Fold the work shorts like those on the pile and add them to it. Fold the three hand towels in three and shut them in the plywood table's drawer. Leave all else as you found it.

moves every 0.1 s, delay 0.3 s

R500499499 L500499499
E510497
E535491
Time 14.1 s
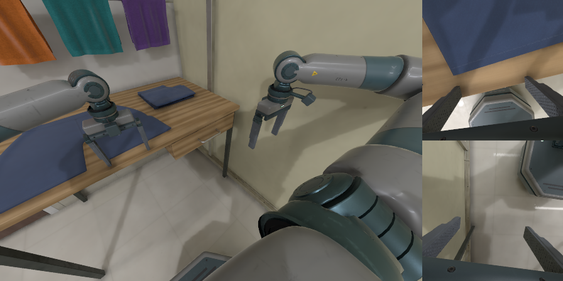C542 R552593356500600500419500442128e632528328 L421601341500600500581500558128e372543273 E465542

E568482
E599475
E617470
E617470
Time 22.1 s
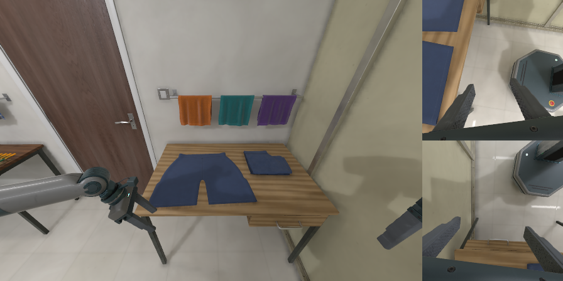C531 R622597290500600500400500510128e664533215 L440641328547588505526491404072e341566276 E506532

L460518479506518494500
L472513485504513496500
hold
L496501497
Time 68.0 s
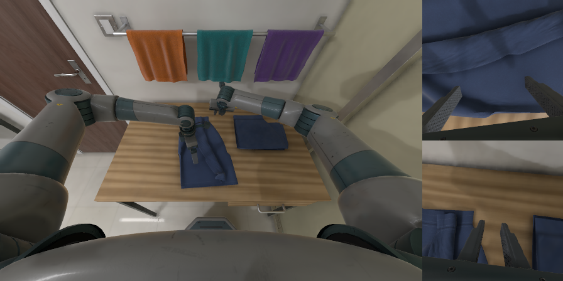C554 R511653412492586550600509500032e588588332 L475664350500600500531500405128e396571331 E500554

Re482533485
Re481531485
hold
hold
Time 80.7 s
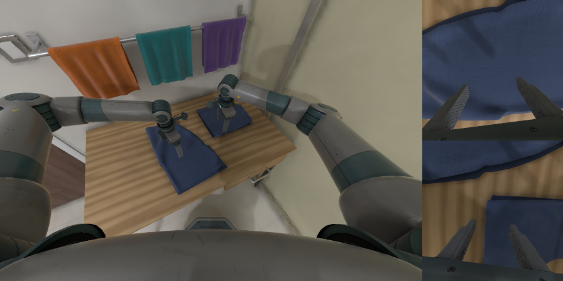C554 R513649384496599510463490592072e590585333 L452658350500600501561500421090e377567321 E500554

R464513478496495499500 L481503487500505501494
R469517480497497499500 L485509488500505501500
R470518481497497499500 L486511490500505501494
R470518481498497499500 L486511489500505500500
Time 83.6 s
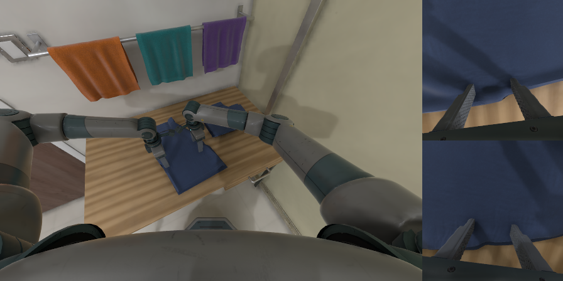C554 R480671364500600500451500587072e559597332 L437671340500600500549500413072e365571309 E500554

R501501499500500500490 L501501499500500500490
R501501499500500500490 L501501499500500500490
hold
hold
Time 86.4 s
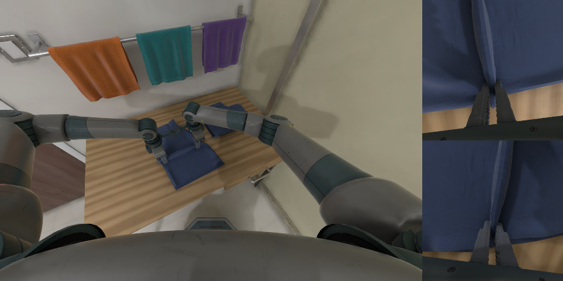C554 R480672365500600500451500587010e558598332 L437672341500600500549500413011e365572310 E500554

L500501498
hold
hold
hold
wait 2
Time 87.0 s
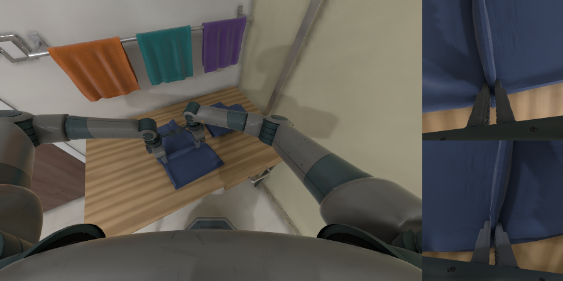C554 R480672365500600500451499587009e558598332 L437672340500600500549500413010e365572310 E500554

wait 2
R502493498501500501500 L500493499502500501500
R502484498503500502500 L501484499503500502500
R502477499505500502500e511496502 L501477499505500503500
R502474499505500503500 L501474498505500503500
R501474499505500503500 L500473498505500503500
R500473499505500503500 L500473499505500503500
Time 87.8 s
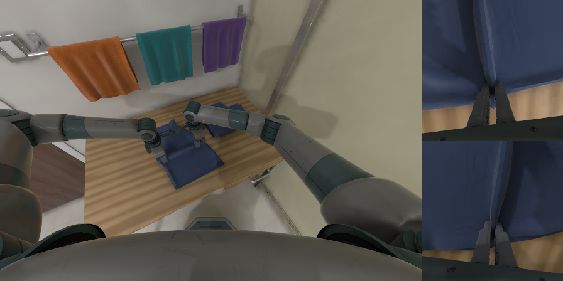C554 R480670364498600503451497587008e560597332 L437670340499600503549503413009e365571309 E500554

R500473499505500502500 L500474499505500503500
R501475499504500502500 L501476499504500503500
R501482499503500502500 L501483499503500502500
hold
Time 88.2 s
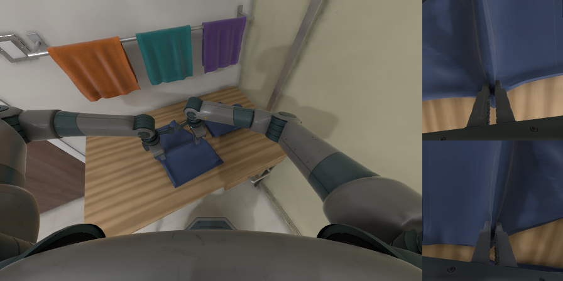C554 R480661364495599509451490587008e564595333 L437661340496600509549510413009e364567309 E500554

hold
R501499499
hold
hold
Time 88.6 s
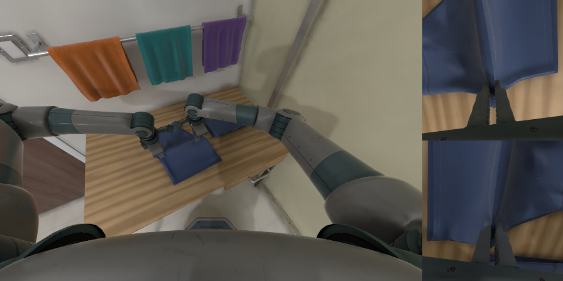C554 R480655364493599512452486586008e567592334 L437655340493599512549514414009e363564309 E500554

hold
R502499499 L502498499
hold
R502499499
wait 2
R502487501502500501500 L501487501502501502500e501490504
R502475503504501502500 L501475503504501503500
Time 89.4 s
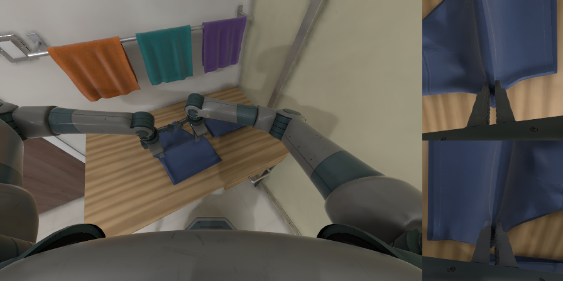C554 R480655364493599512452486586008e567592334 L437655340493599512549514414009e364564309 E500554

R502465505506501503500 L502465505505501503500
R502463505506501503500 L502464505505500503500
R501463506506501503500 L501463506505500503500
R501463506506501503500 L500463506506501504500
R502463506506500503500 L500463506506501504500
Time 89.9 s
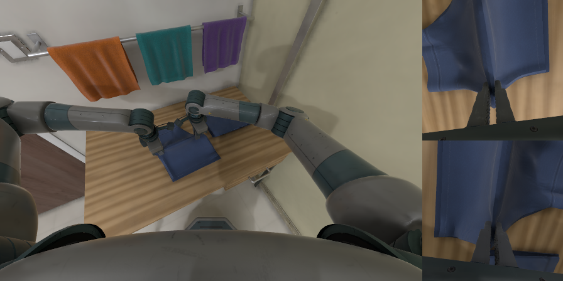C554 R480649365491598516452482586008e569590335 L437649341491598516548518414009e364560310 E500554

R503463506506500503500e506487504 L502464506506501504500
R505464510506501503500 L504464511506500504500
R506464514506501503500 L506465515506501504500
R508465519507501504500 L508465519507501504500e512478512
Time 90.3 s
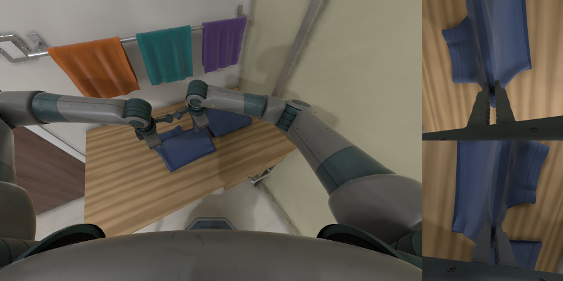C554 R480637368488597523454474585008e571584337 L437636344488597523546526415009e364554312 E500554

R509465520507501504500 L508465521507501504500
R509465520507501504500 L508464521507501504500
R509464519507501504500 L508464520507500504500
R508464519508500504500 L508464520507500504500
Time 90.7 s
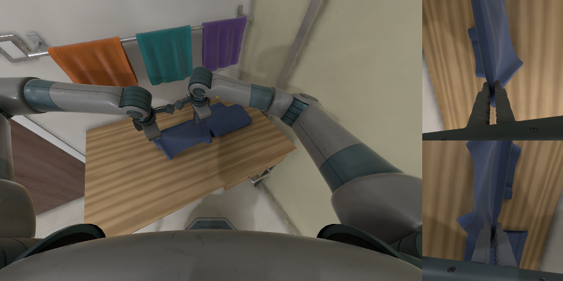C554 R482624372484594530456466583008e574579339 L439624349484594530544534417009e367548315 E500554

R509466520508501504500 L509466520508501504500
R513472524508501503500 L513472524508501504500
R517479527507501503500 L517479527508501504500
R520483529507500503500 L519484530508500504500
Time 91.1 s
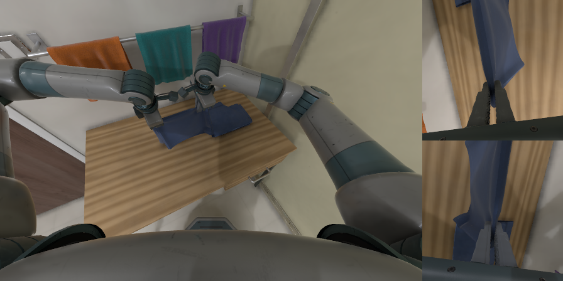C554 R485612380480590538458457580008e579573339 L441612356480590538542543420009e372540318 E500554

R521485530508500504500 L520485531508501504500
R522485530508501504500 L521485531508501504500e528491517
R521485530508501504500 L520484530508501504500
R521485529508501504500 L520484530508501504500
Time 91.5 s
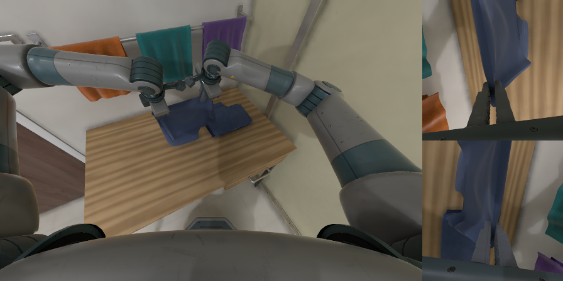C554 R489604389477586545461449577008e584569339 L446604366476586546539551424009e379536323 E500554

R520485529508501504500 L520485530507501503500
R521485530508501504500 L520485530507501503500
R520485530507500504500 L520486530508500503500
R521490529506500503500 L520489529507500503500
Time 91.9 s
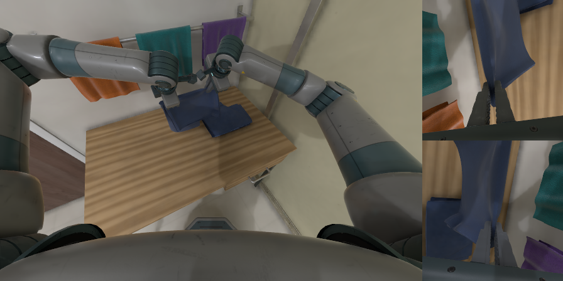C554 R496600400473580553464441572008e591569337 L452600377473580553536560428009e388534329 E500554

R521494527505500502500 L520494528505500503500
R521497526504501502500 L520497527504501502500
R521498526504501502500 L520499527504501502500e526501510
R520498526504500502500 L520499526504500501500
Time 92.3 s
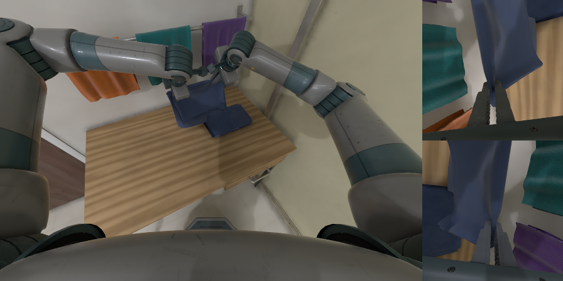C554 R503596410470575559467434567008e597569335 L459596388470575560533567433009e397532333 E500554

R521499527504500501500 L520498526504500501500
R521499527504500501500 L521498526503500501500
R520499526503500501500 L521498526503500501500
R520498526503500501500 L520499527503500502500
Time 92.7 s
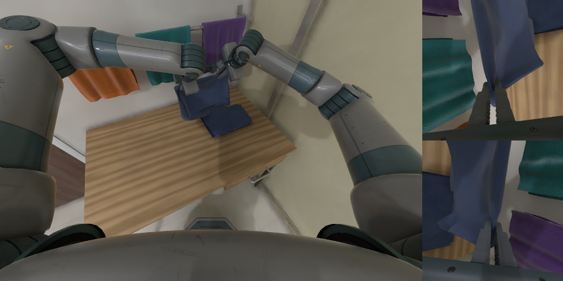C554 R510595420469571563469430564008e601569334 L466595398468571563531570436009e406532337 E500554

R520498526503500502500 L520498527504501502500
R520498526504500502500 L520498527504501501500
R521498526504501502500 L520498526504501501500
R521498526504501501500 L519498526504500501500e530504505
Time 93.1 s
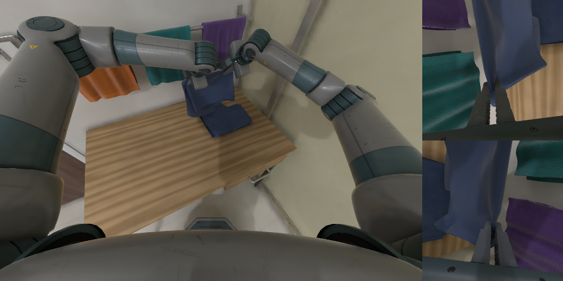C554 R517596430468569565469428562008e602569333 L473595407467569565531572438009e415534340 E500554

R519498524504500501500 L518499524
R513498517 L513498517503500501500
hold
hold
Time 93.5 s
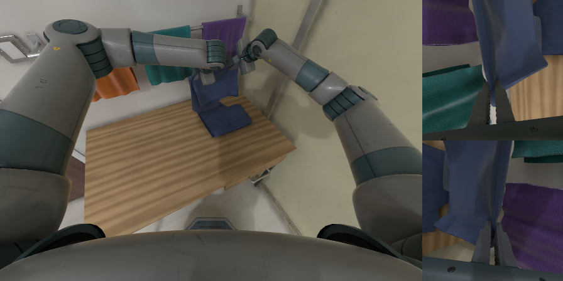C554 R524595440466566567471425559008e603569332 L480595417466566567529575441009e425535342 E500554

hold
hold
R499498498500501500500
hold
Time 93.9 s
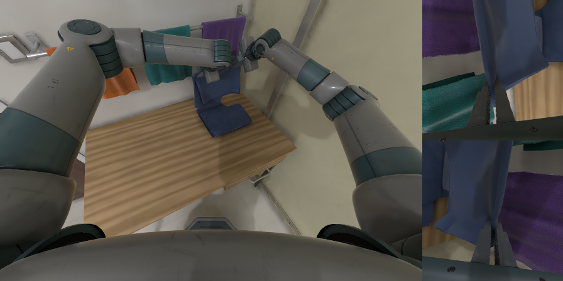C554 R528595444466564569471423557008e603569332 L484595422465564569528577443009e430535342 E500554

L499499499
L498499499
hold
hold
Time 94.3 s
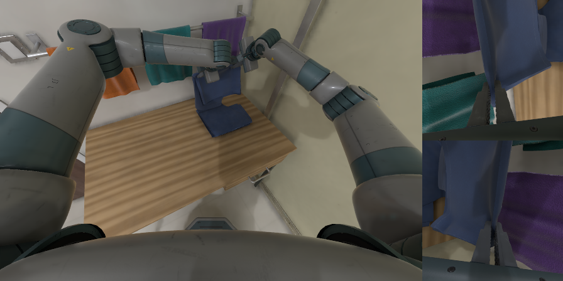C554 R528595444466564569472423558008e603569332 L484595422466564569528577443009e430535342 E500554

hold
hold
hold
hold
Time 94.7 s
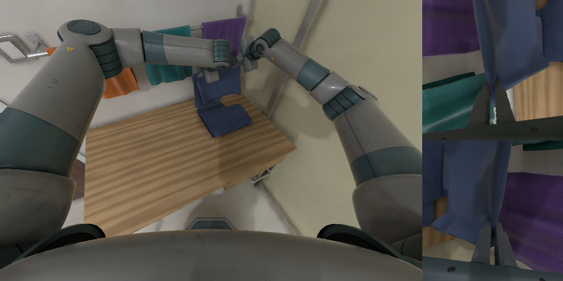C554 R528595444466564569472423558008e603569332 L484595422466564569528577443009e430536342 E500554

hold
hold
hold
hold
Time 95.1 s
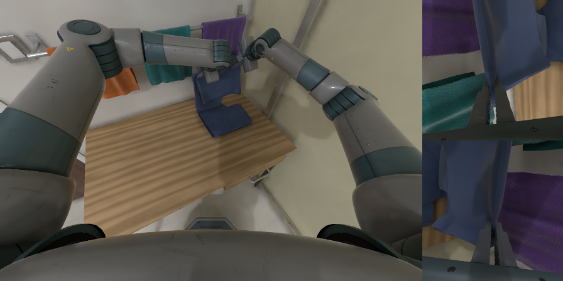C554 R528595444466564569472423558008e603569332 L484595422466564569528577443009e430536342 E500554

hold
hold
hold
hold
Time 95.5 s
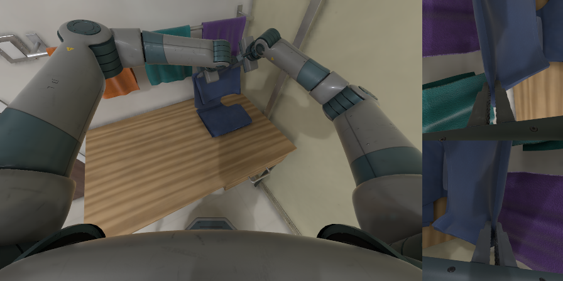C554 R528595444466564569472423558008e603569332 L484595422466564569528577443009e430536342 E500554

hold
hold
hold
hold
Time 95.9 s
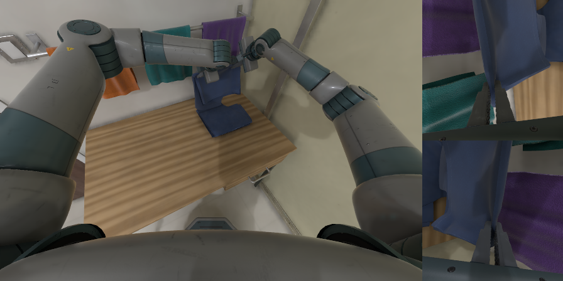C554 R528595444466564569472423558008e603569332 L484595422466564569528577443009e430536342 E500554

hold
hold
R500500508 L499500507
R500503517 L499502516
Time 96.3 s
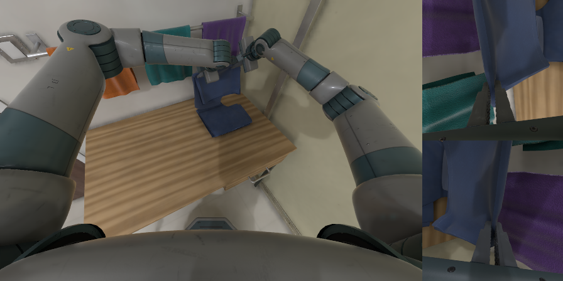C554 R528595444466564569472423558008e603569332 L484595422466564569528577443009e430536342 E500554

R500504524 L500505524
R501505526 L500505526
R501504525 L500505526
R501505523 L500505524
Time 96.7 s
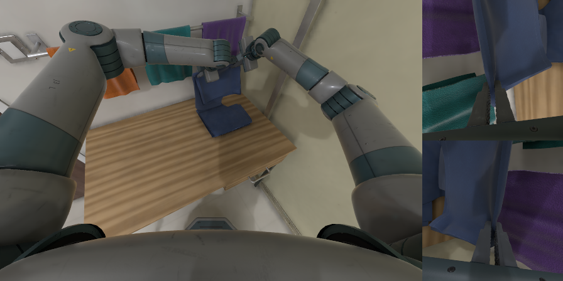C554 R528596447466564569472423558008e601569333 L483595425466564569528577443009e431536343 E500554

R501512514 L500513515
R502522505 L500522506e510515501
R502530498 L501529499
R502532496 L501532497
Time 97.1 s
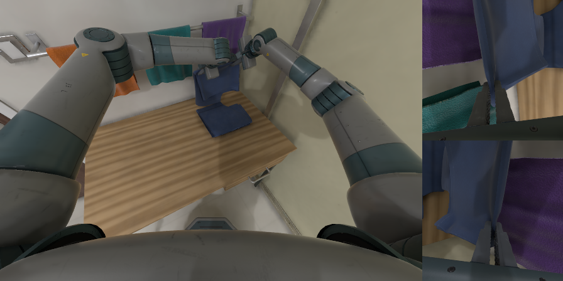C554 R528598456466564568472424558008e594568336 L484598434465564569529577443009e435540343 E500554

R501532497 L500532497
R499531499 L499532499
R498532500 L498532500
R498530499 L498531499
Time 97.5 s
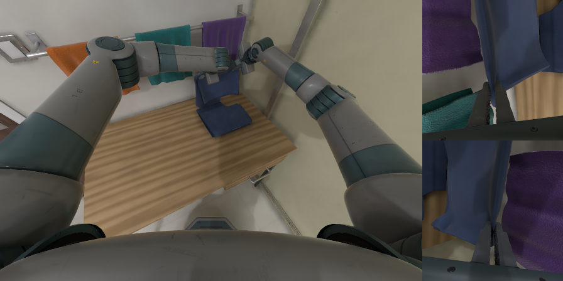C554 R529607457466564569472423558008e592572336 L484607436466564569528577443009e438545343 E500554

R503524491 L502525491
R507516482 L507517482
R512510475 L511511475e503504499
R512509472e523515485 L512508472e504503500
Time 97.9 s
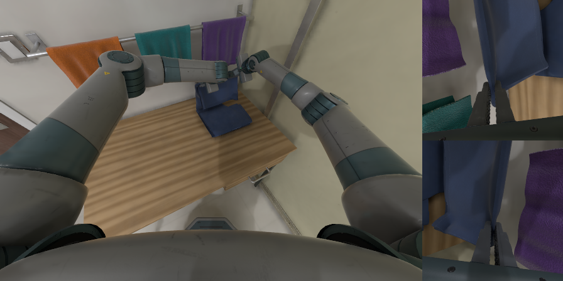C554 R529619458466564569472423558008e591578335 L484619436466564569528577443009e439552343 E500554

R514507470e525515484 L513507471499500500500
R514507469 L513507469
R515504468 L514505468
R514504467 L514504467
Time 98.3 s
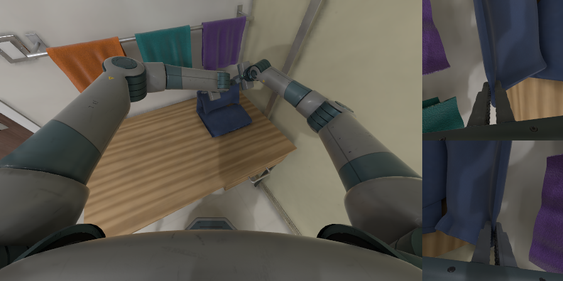C554 R532625451466564569472423557008e598583330 L488625429466563569528577443009e439555343 E500554

R513506469 L513506470
R511508473499499500500 L512509473
R510510476 L510511476499500500500
R510511477 L510511476
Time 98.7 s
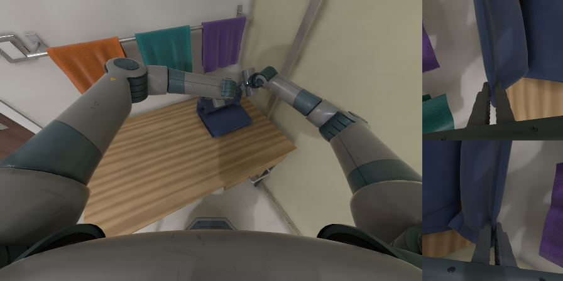C554 R537627440466564569472423557008e609587323 L493627419466564569528577443009e440556343 E500554

R510511477499500499500 L509511477499500499500e507508499
R510510478 L509510477e507506499
R506506484 L506507484
L503503491499499500500
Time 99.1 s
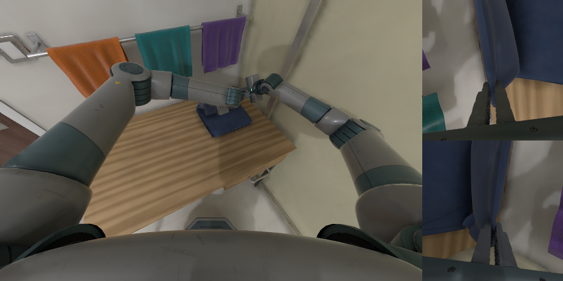C554 R541631432466565568471424558008e616589318 L497631410466565568528576442009e442559343 E500554

hold
hold
hold
hold
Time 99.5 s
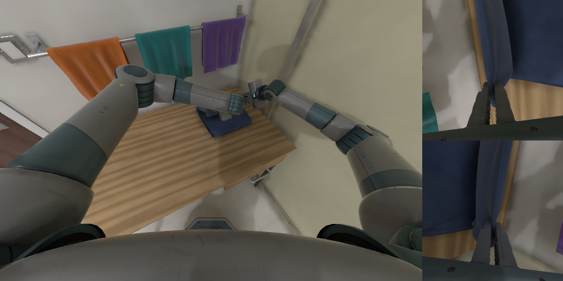C554 R544634426466565568471424559008e620591314 L500634405466565568529576442009e444560343 E500554

R500498498
R499498498
R499497498 L498498498
hold
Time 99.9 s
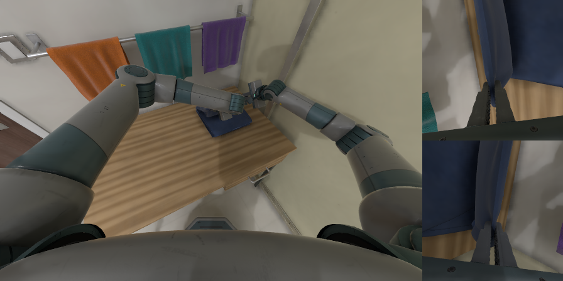C554 R544634426466565568471424559008e620591314 L500634405466566567529575441009e444560343 E500554

hold
R499498499
hold
hold
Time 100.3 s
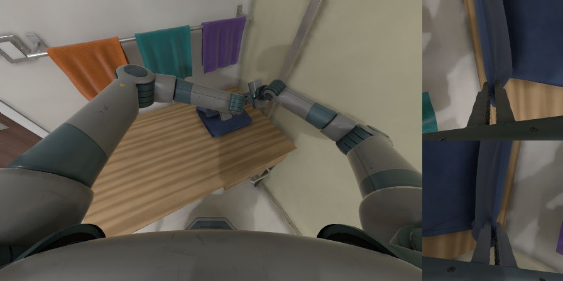C554 R544634426466565568471424559008e620591314 L500634404466566567529575441009e444560343 E500554

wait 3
R503504491 L503505491
R507511483499500500500 L507511483
R510516477 L510516477
R510516476 L510516476499500500500
R510516476500500499500 L510517476499500499500
R510517476499500499500 L509517476
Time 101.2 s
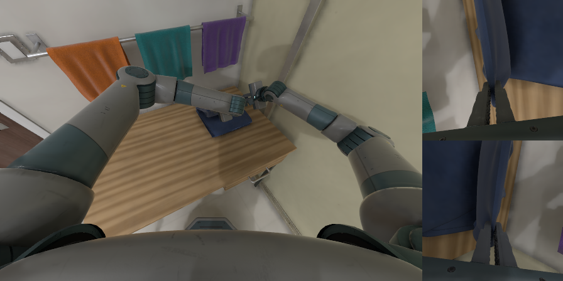C554 R545635424467566568471425559008e622592312 L501636402466566567529575441009e445562342 E500554

R508517479 L508518480499500499500
R507518483 L507518483
R505518486499500500500 L506519486499500500500e509513496
R506519487 L505519486e508513496
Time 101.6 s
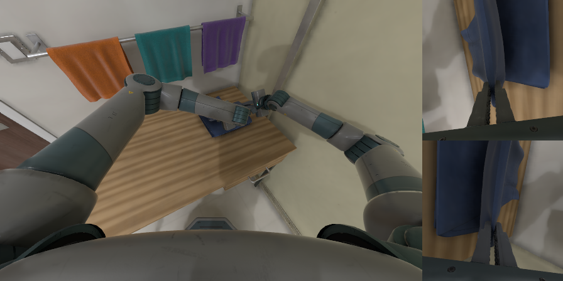C554 R549642416467566567471425559008e626595306 L504642395467566567530575441009e447567342 E500554

R506519487499500499500 L505519486499500499500e508513496
R505519486 L505518487499500499500e507513496
R503515489 L503515490
R501513493 L501513493
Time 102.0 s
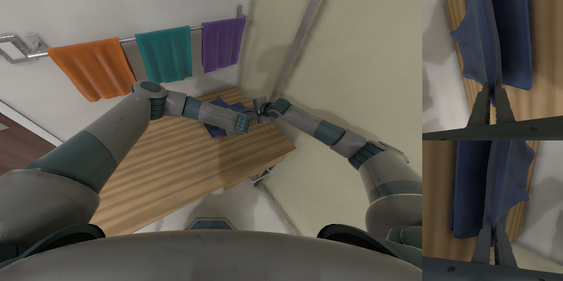C554 R551649411467567566470426560008e629597302 L507649389467567566530574440009e450572340 E500554

R501511495 L501511495
R500510496 L501510496
R501510496 L501510496
R500509496 L500510496
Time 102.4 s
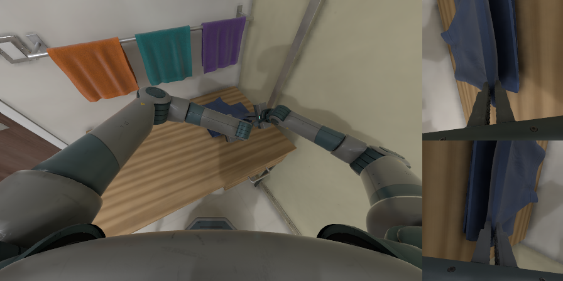C554 R553655408467568566470427561008e630600299 L508655386467568566530573439009e452576339 E500554

R500506497
hold
hold
hold
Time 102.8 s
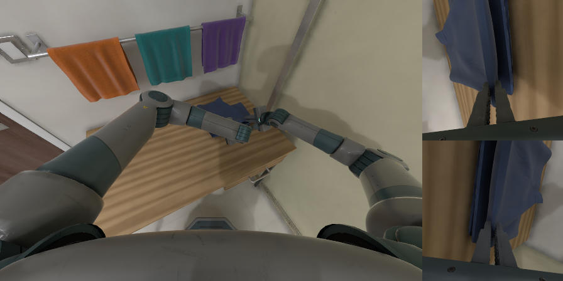C554 R554659407467568566470427561008e630601298 L509659385467568566530573439009e453578338 E500554

hold
hold
R498499500 L499500499
hold
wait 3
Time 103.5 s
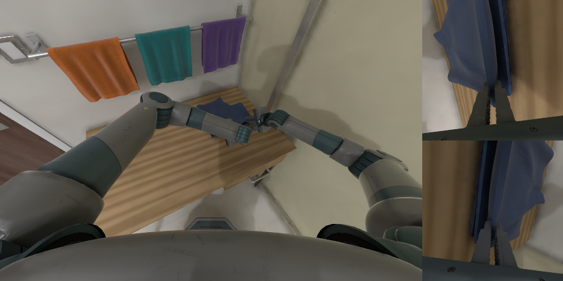C554 R554660407467568566470427561008e630602298 L509660385467568566530573439009e453579338 E500554

R499498499500500500505
R499498499500500500510 L500498499500500500510
L500498499500500500509
R499498498500500500506 L500498499500500500505
R500498498 L499498498
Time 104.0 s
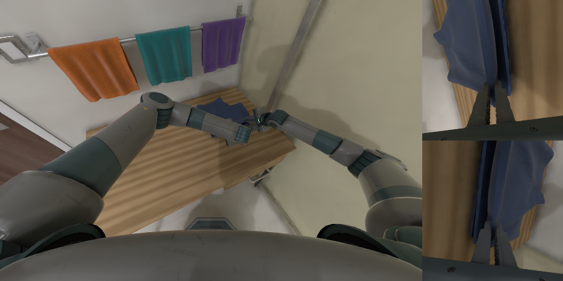C554 R553660407467568566470427561018e629602298 L509660385467568566530573439011e453579338 E500554

R500498498500500500506 L499498498500500500506
R500497498 L499497498
L500497498
R501496494 L502496495
